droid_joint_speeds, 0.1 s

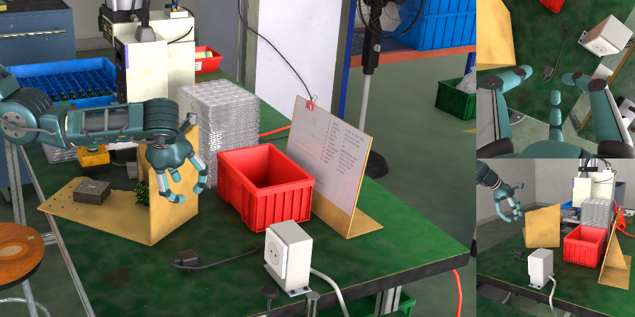R joints 36 43 59 50 -110 60, 586 -218 220, 37 8 -92, 3 -100 -8, 47, tips 0 -52 152, 19 11 152, -19 11 152. Torso joints 797. Camera 142 -1334 885, 40 80 -44, 90 -44 3

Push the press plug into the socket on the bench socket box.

[0.00, -0.03, -0.11, -0.04, 0.09, -0.11, 0.68, 0.000, 0.000, 0.000, 0.000, 0.000, 0.000, 0.000, 0.000, 0.000, -0.087]
